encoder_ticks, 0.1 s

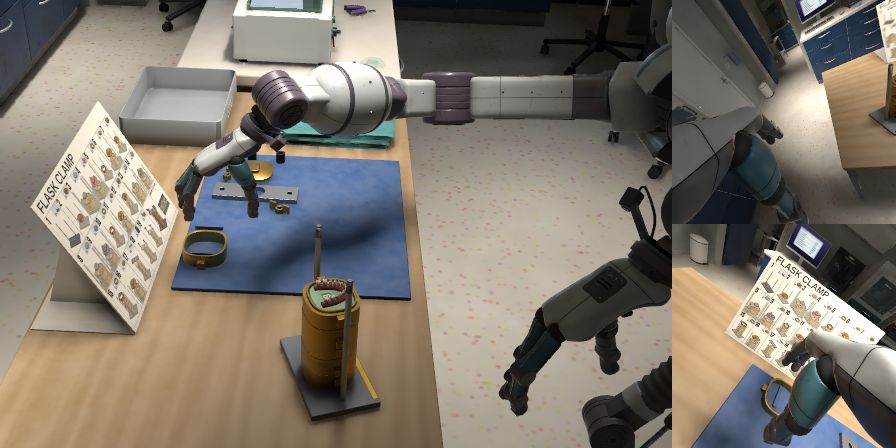R joints 100 30 -62 76 48 -76 39, 953 -152 146, -1 0 -100, 100 2 -1, 101, tips 21 -2 153, 33 119 155, 9 119 155. L joints 83 111 -38 136 81 -73 58, 475 491 322, 1 0 -100, -92 -39 -1, 119, tips 22 14 152, 30 -130 154, 6 -130 154. Torso joints 434. Base. Camera 792 1243 1019, -4 -84 -54, -100 2 4
3186,2392,1348,2915,2592,1188,2489,101,21,-2,153,33,119,155,9,119,155,2990,3309,1621,3593,2972,1218,2705,119,22,14,152,30,-130,154,6,-130,154,434,0,0,2048

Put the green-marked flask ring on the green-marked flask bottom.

3168,2388,1347,2855,2573,1236,2481,101,21,-3,153,33,119,155,10,119,154,2990,3309,1620,3593,2973,1218,2705,119,22,14,152,30,-130,154,6,-130,154,434,0,0,2048
